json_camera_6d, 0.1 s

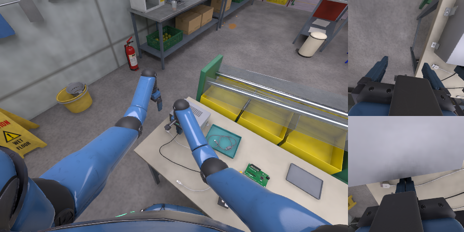R 34 90 883, 0 60 80, 78 50 -37, 6. L -126 -70 926, 0 60 80, 78 50 -37, 94. Base. Camera 1606, 0 -60 -80
{"right": {"position": [0.034, 0.090, 0.883], "rotation": [0.625, -0.625, 0.468, 0.781, 0.501, -0.374], "gripper": 0.006}, "left": {"position": [-0.126, -0.070, 0.926], "rotation": [0.627, -0.625, 0.465, 0.779, 0.503, -0.374], "gripper": 0.094}, "base": [0.000, 0.000, 0.000]}

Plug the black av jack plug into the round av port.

{"right": {"position": [0.035, 0.089, 0.883], "rotation": [0.632, -0.624, 0.459, 0.775, 0.509, -0.375], "gripper": 0.000}, "left": {"position": [-0.126, -0.070, 0.926], "rotation": [0.627, -0.625, 0.465, 0.779, 0.503, -0.374], "gripper": 0.094}, "base": [0.000, 0.000, 0.000]}
